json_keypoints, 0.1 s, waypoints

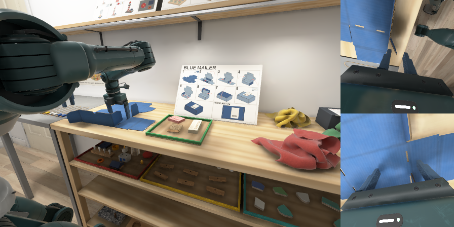R 504 -4 29, 14 -1 -99, 2 -100 2, 100. L 372 192 111, 1 0 -100, -100 -1 -1, 32. Base. Camera -132 -590 321, 86 39 -34, 40 -91 -3
{"right": {"points": [487.4, -2.2, 147.5, 502.6, 56.3, 27.8, 504.9, -63.7, 29.6]}, "left": {"points": [370.8, 191.9, 231.4, 346.3, 191.7, 111.1, 398.2, 192.5, 111.7]}, "base": [0.0, 0.0, 0.000]}

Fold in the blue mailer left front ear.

{"right": {"points": [486.4, -3.8, 133.6, 501.2, 54.7, 13.8, 503.7, -65.2, 15.5]}, "left": {"points": [330.5, 192.7, 211.4, 304.6, 191.1, 91.4, 356.5, 191.7, 91.4]}, "base": [0.2, 0.0, 0.000]}
